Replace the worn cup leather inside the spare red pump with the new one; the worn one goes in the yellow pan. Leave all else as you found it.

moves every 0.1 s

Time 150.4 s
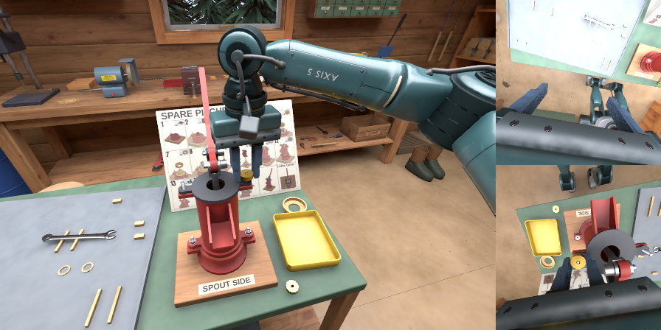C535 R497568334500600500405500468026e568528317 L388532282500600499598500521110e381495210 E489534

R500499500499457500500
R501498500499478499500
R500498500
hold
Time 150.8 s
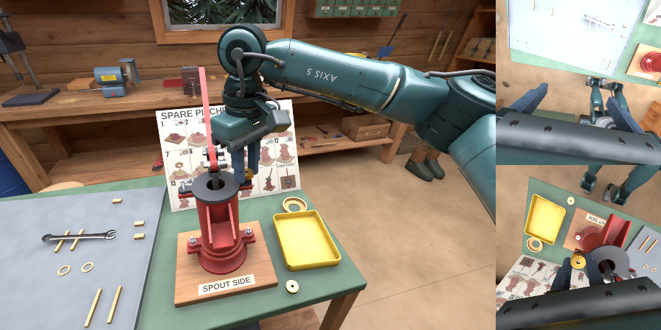C535 R497568334501600500432500427026e568529317 L388532282500600499598500521110e381495210 E489534

hold
hold
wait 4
R507488501e506488496
R516478502500501501500e514478492
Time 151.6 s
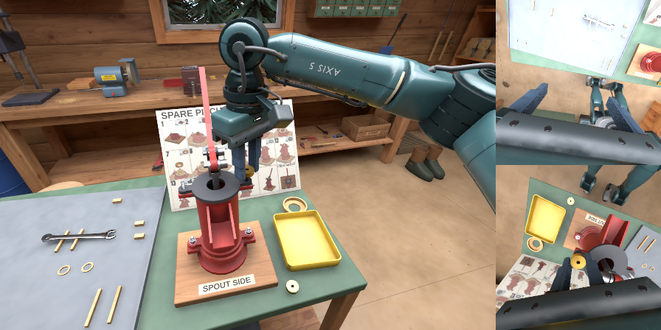C535 R498564334500600500432500427026e569527317 L388532282500600499598500521110e382495210 E489534

R535481506501506500500e528484489
R547493509500511500500e537497488
R551504513500515500500e540506487
R547511516500518500500e536509487
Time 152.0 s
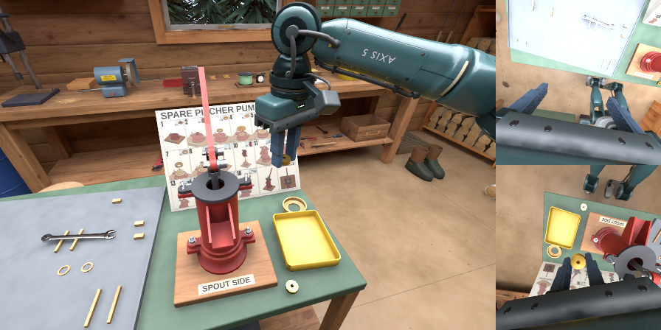C535 R517563339500600500420500440026e583524312 L388532282500600499598500521110e381495210 E489534

R532524520500519499500
R516537525500519499500
R500544527500519500500
R489545526500519500500
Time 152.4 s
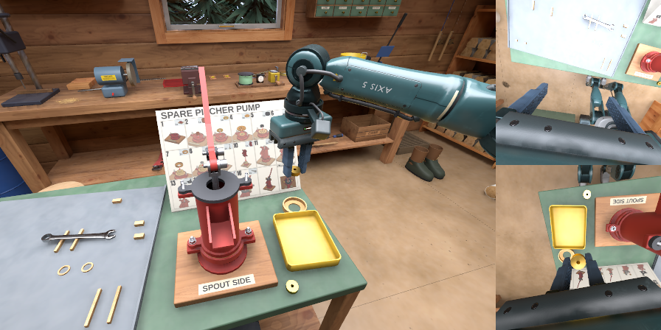C535 R522578350500600499406500465026e587531311 L388531282500600499598500521110e381495210 E489534

R484545524501519500500
R482545524501519500500
R482545525501520501500
R482546525501519500500
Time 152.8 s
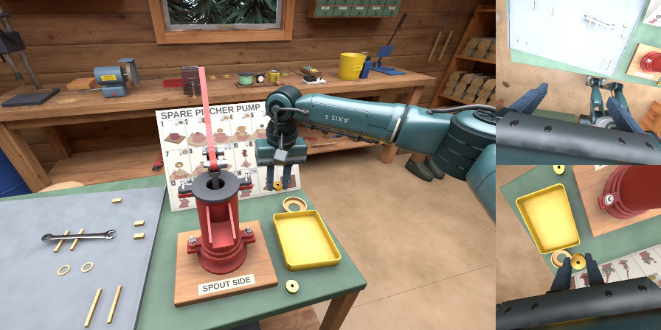C535 R515598360500600499400500493026e578539316 L388531282500600499598500521110e382495210 E489534

R484547522501517500500
R486548518501514501500
R491549512501508501500
R495547506
